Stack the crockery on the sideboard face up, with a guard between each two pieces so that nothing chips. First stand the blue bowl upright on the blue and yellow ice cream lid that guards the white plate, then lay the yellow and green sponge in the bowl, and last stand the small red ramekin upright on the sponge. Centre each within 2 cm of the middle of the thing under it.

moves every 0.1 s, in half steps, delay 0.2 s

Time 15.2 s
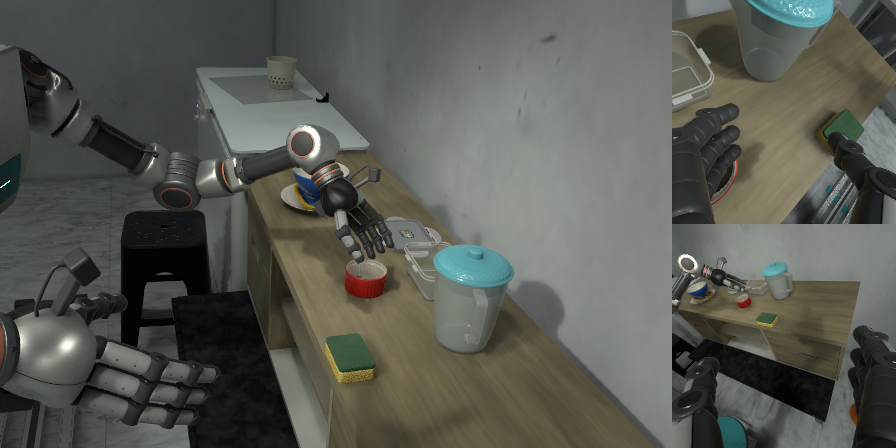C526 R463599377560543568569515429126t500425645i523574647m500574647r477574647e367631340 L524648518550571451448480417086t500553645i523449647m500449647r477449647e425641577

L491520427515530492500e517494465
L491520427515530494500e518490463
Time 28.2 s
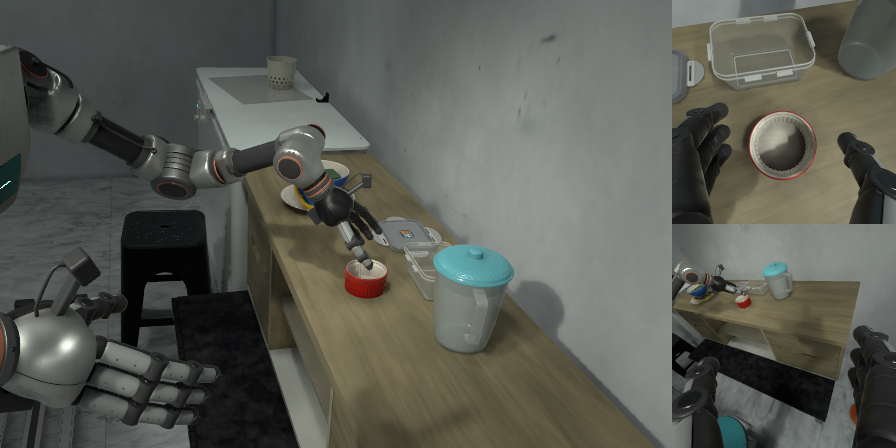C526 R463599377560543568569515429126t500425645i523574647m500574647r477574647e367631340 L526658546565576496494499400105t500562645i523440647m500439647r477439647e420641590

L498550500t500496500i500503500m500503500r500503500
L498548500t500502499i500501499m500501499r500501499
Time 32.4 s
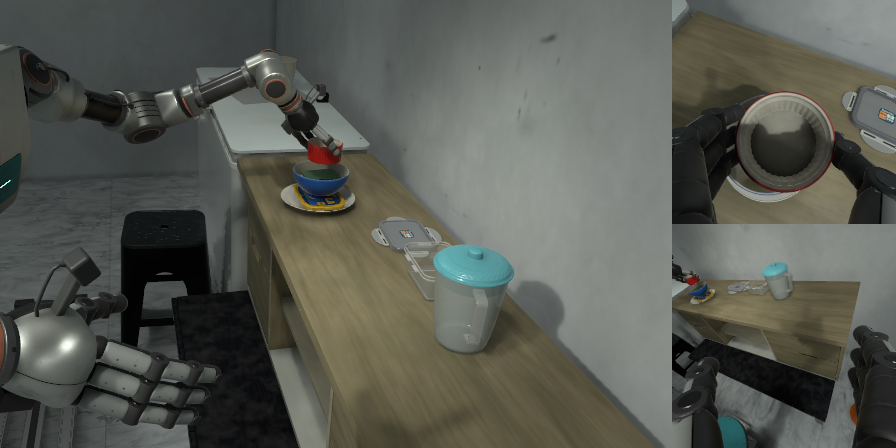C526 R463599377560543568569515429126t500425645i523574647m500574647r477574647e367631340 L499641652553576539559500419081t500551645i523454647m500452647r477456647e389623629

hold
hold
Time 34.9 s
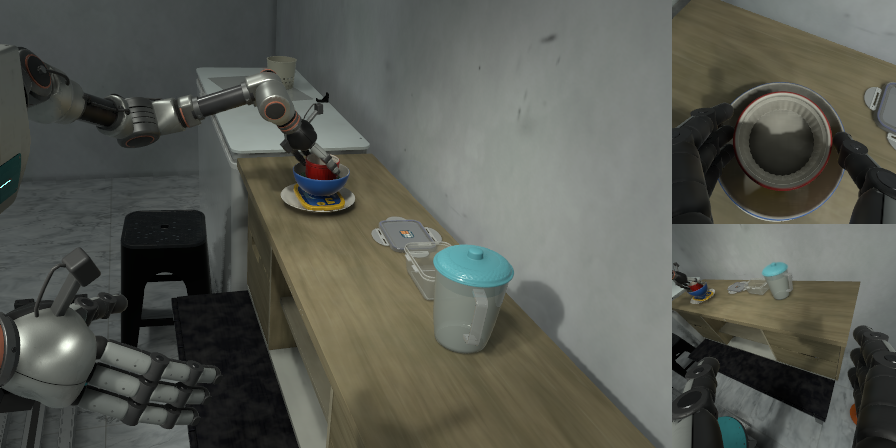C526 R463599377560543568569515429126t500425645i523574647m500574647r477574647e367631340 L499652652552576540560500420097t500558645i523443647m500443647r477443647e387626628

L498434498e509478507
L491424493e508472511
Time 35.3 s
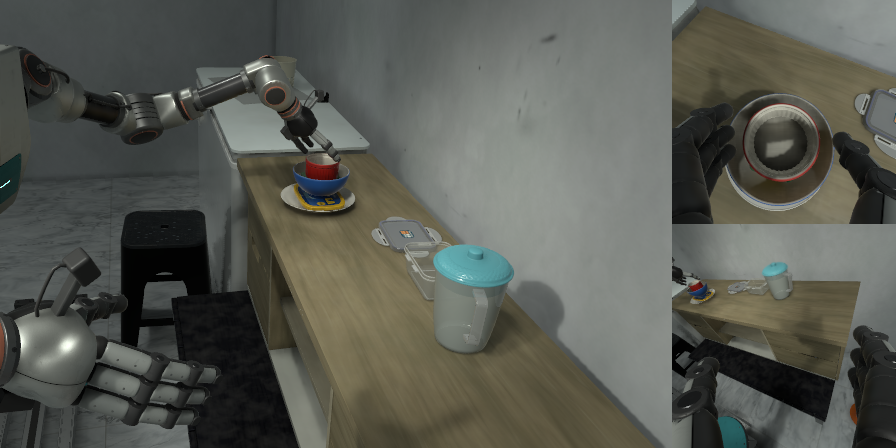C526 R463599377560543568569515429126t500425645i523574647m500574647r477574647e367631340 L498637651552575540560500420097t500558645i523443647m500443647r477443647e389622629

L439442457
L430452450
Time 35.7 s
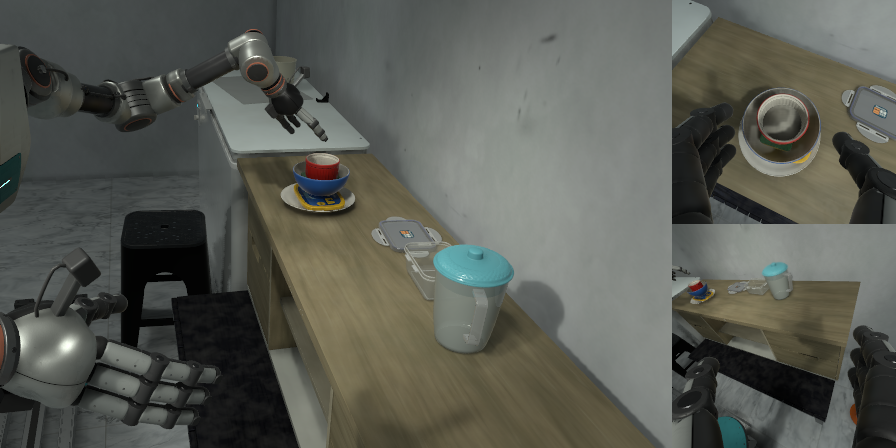C526 R463599377560543568569515429126t500425645i523574647m500574647r477574647e367631340 L484624641553575540560500420097t500558645i523443647m500443647r477443647e381616635

L452472465
L468482477
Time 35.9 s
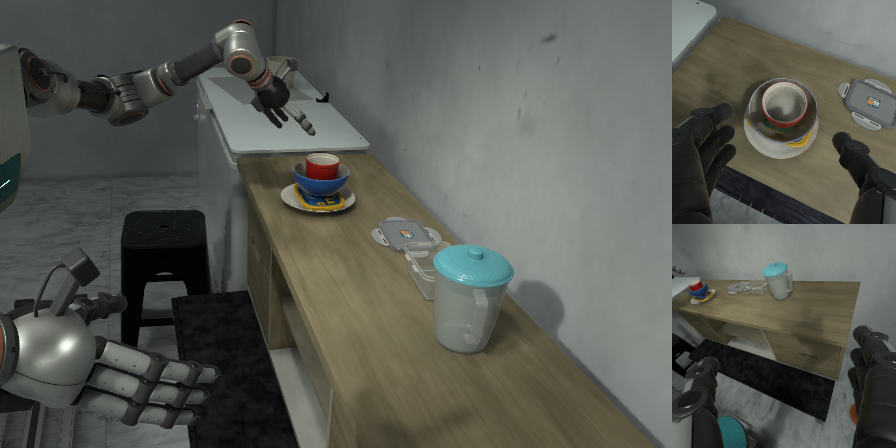C526 R462599377560543568569515429126t500425645i523574647m500574647r477574647e367631340 L479621638553575540560500420097t500558645i523443647m500443647r477443647e377615636

L484494490
hold
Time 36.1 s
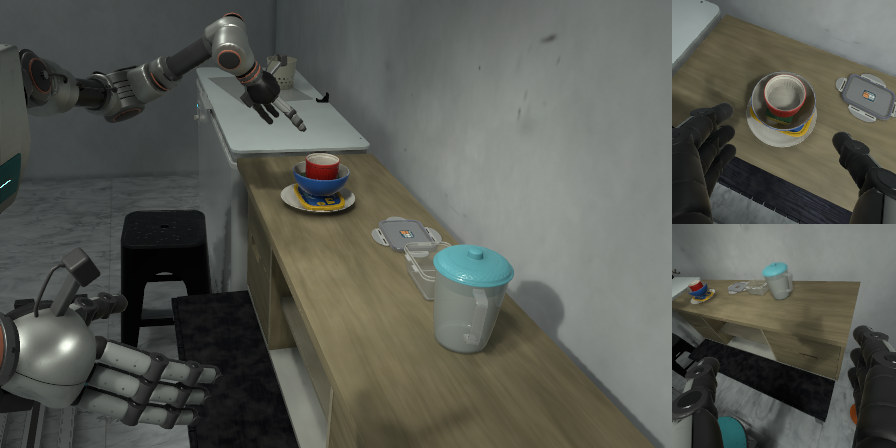C526 R462599377560543568569515429126t500425645i523574647m500574647r477574647e367631340 L475619635553575540560500420097t500558645i523443647m500443647r477443647e375613637

L500500500
hold
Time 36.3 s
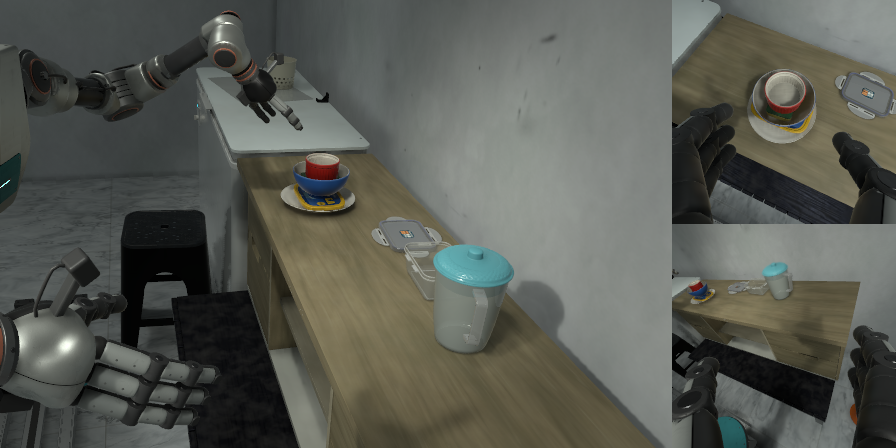C526 R463599377560543568569515429126t500425645i523574647m500574647r477574647e367631340 L475619635553575540560500420097t500558645i523443647m500443647r477443647e375613637

L500500500
hold
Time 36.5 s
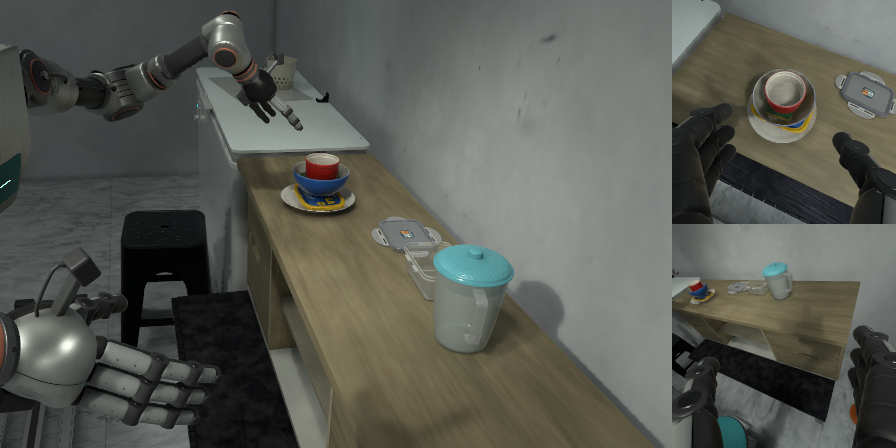C526 R463599377560543568569515429126t500425645i523574647m500574647r477574647e367631340 L475619635552575540560500420097t500558645i523443647m500443647r477443647e375613637

hold
hold
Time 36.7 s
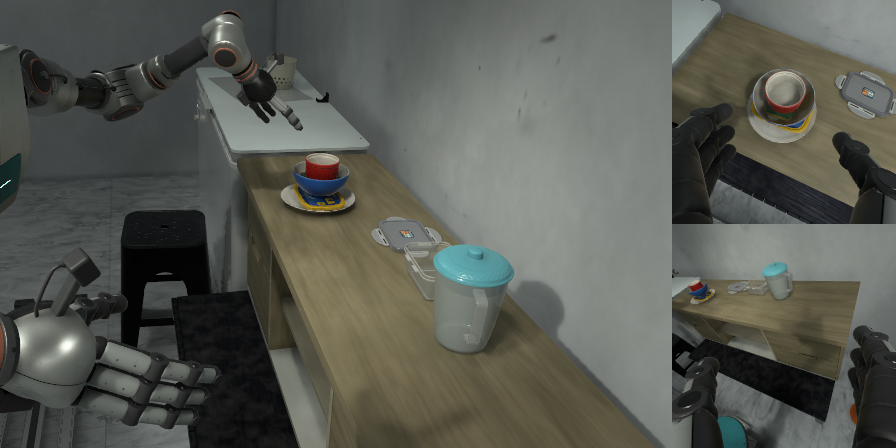C526 R463599377560543568569515429126t500425645i523574647m500574647r477574647e367631340 L475619635552575540560500420097t500558645i523443647m500443647r477443647e375613637

hold
hold
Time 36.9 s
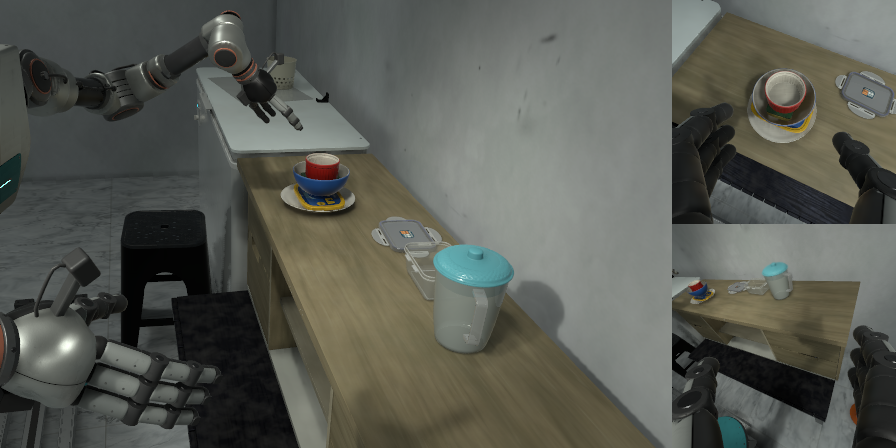C526 R463599377560543568569515429126t500425645i523574647m500574647r477574647e367631340 L475619635552575540560500420097t500558645i523443647m500443647r477443647e375613637

hold
hold
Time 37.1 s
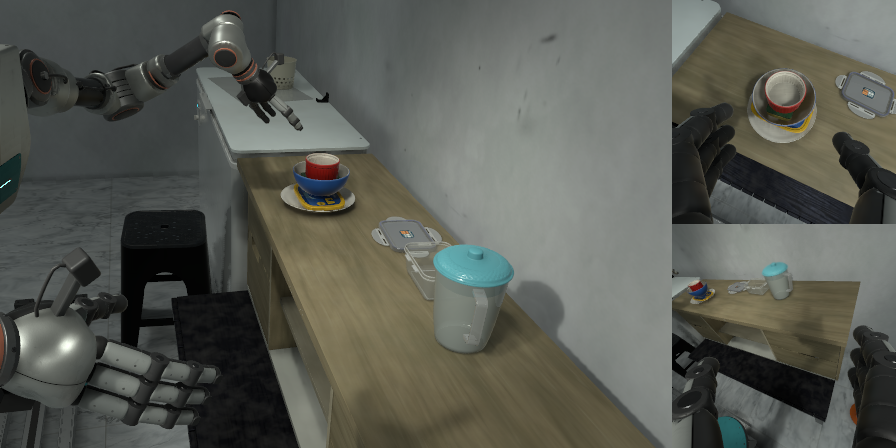C526 R463599377560543568569515429126t500425645i523574647m500574647r477574647e367631340 L475619635552575540560500420097t500558645i523443647m500443647r477443647e375613637

done
